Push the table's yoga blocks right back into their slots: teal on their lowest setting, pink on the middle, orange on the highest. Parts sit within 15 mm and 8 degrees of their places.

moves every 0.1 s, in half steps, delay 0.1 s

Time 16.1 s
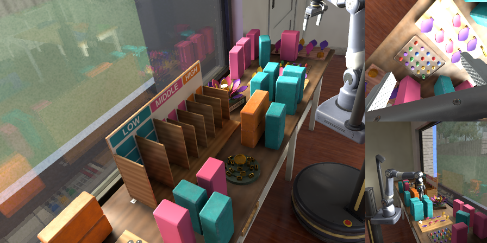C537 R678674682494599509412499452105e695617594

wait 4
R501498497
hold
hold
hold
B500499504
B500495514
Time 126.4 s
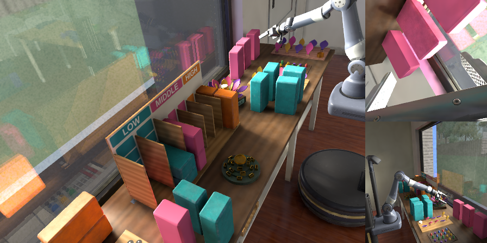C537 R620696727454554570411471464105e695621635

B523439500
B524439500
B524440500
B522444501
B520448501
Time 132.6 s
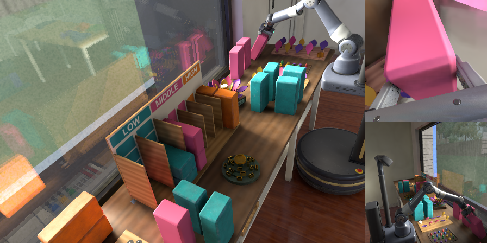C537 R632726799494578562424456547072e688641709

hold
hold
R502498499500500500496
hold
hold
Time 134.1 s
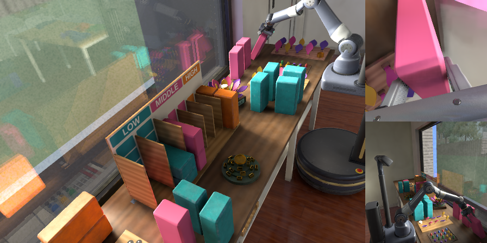C537 R632726798494578562423457547054e688641709

R514432491499502503500
R525416482496502501500
R541416466493502505500
R552424451489504506500
R555436440488506509500
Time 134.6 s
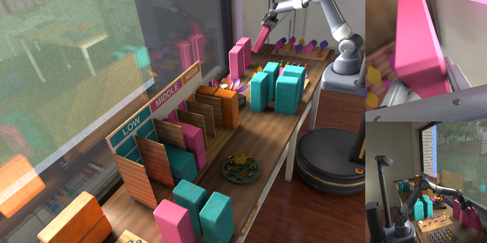C537 R639706793493580559425457550054e696632702

R548442427486506514500
R533448416484504521500
R518454410484504525500
R501458408485506529500
R485462412486506531500
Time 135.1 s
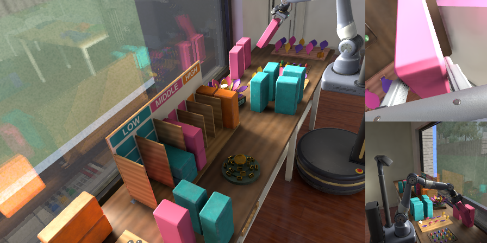C537 R648691769478586547437451561054e715617682

R476464415484504533500
R471464419485504535500
R467466421487504535500
R463468422486504533500
R462466424486504533500
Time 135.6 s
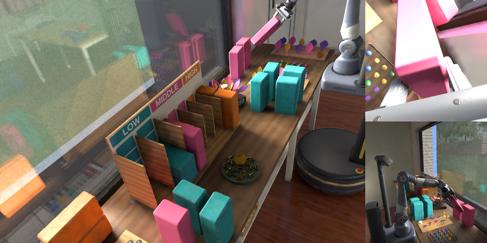C537 R640683748456581538455443569054e724614671

R462466424487504535500
R464466426487502535500
R464466426487502535500
R464466426486502533500
R468470431486502531500
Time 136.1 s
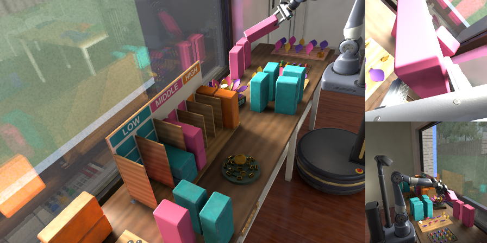C537 R629673726431566529477442578054e735613660

R476476447488502526500
R486484467494502517500
R492492484496500508500
R498498494
hold
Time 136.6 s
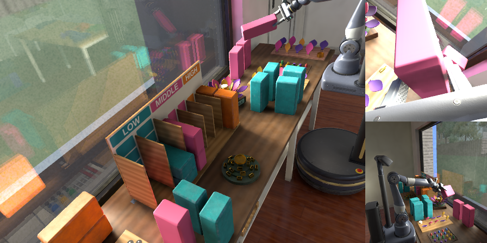C537 R625669717423558526486444582054e739613658

hold
hold
R501500502501500502500
hold
R501500502
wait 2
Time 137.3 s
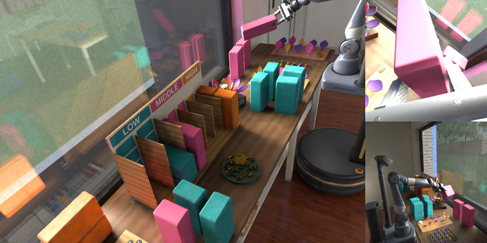C537 R625669717423558526486444582054e739613658

hold
B499503500
B497510500
B493520501
B490530501
B487539502
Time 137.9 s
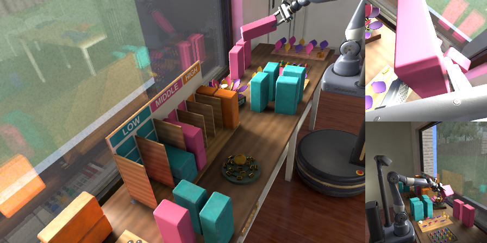C537 R623669711423558526486444582054e737613653

B484548502
B481554502
B480558502
B480560502
B479562502
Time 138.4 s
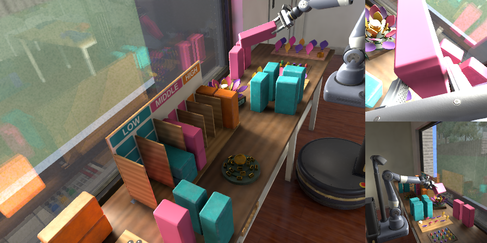C537 R615669681422558525485444582054e730613626

B479562502
B480559503
B482555502
B484549502
B486541502
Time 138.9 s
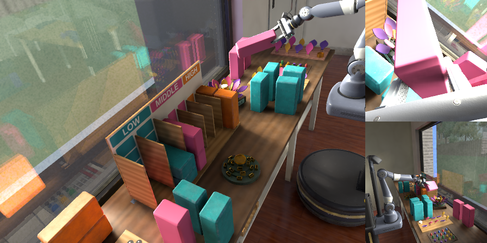C537 R605669647422558525485444581054e720613593

B488533501
B492523501
B496513501
B499506500
B498510500
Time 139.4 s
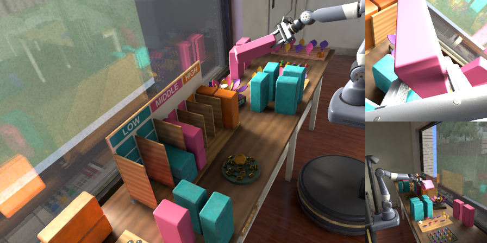C537 R601669633422558525484444581054e716613576

B495522500
B492535500
B489546500
B488553500
B487559500
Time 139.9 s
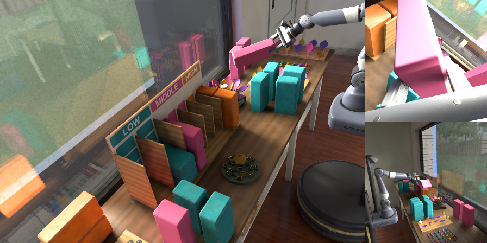C537 R595669617422558524484444581054e711613563

B487561500
B487559500
B487555500
B488550501
B491541501
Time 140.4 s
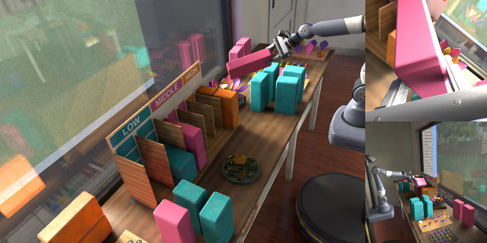C537 R583669586422558525484444581054e699613532

B493530500
B496517500
hold
hold
hold
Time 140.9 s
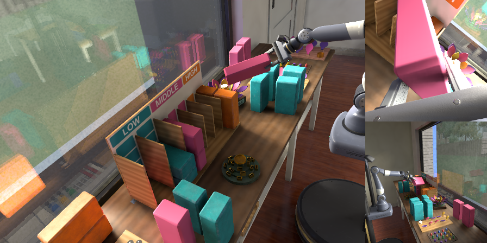C537 R579669575422558524484444581054e694613518

hold
hold
hold
hold
R495514485495502504500
R486530467491504510500
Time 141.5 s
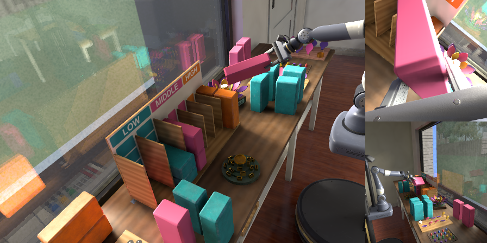C537 R578669575422557524484444582054e694613519

R477546449486506514500
R472558436480508516500
R469566426478510516500
R471564426480512516500
R475566424479514514500
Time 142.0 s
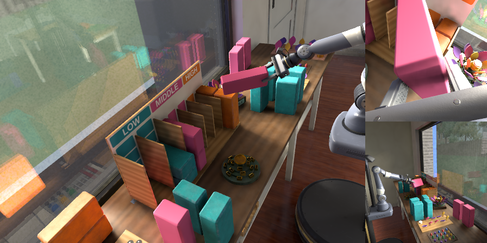C537 R572683561417551522496456589054e690613521

R478564429481516511500
R479568431480518509500
R479572435481520507500
R476576441482522504500
R471576444484522504500
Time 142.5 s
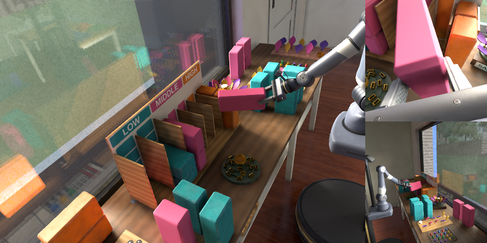C537 R565703541416548527516474595054e673614523

R468578448484522504500
R469580450485524505500
R468578452485524505500
R466580453487524505500
R465580457488524507500
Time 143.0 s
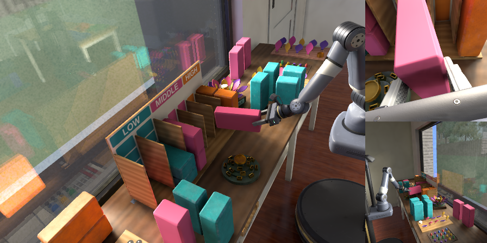C537 R555727525423550540540490591054e641627510

R464578460488524509500
R471558472492518507500
R481536483495510504500
R494514494497504503500
R499502498
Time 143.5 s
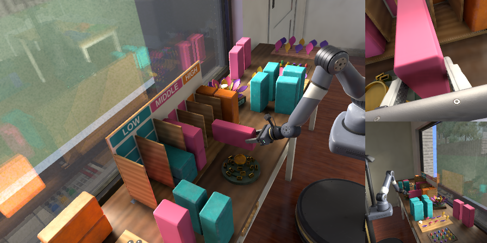C537 R547744517428550548556500583054e627640501

hold
hold
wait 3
R503496501
hold
hold
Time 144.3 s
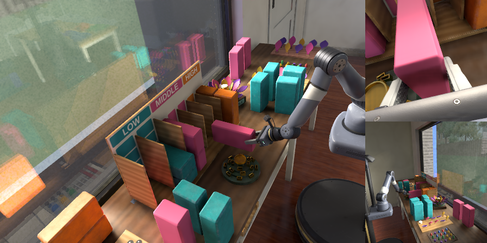C537 R547744517428550548555500583054e627640502

hold
R492498507
R481498513
R475498518
R468496522
R461498527
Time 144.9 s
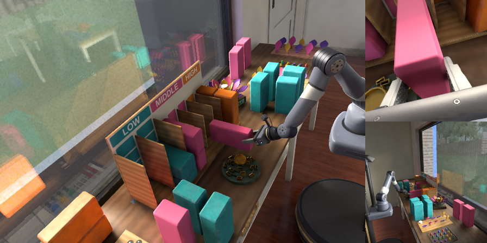C537 R543744520428550548555500583054e625641504

R455500533
R444502539
R437504544
R438512546
R438520546
